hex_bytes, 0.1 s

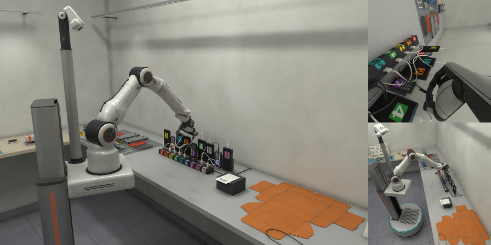R 72 574 1991, 65 66 37, -54 6 84, 0, tips 25 56 155, 28 74 157, 9 64 89, -14 61 80, -32 60 72. Base. Camera 1538, 0 24 97, 100 1 0

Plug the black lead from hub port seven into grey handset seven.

80B80C825800800800FFF800800800800800800800800800800800800800800800800800800
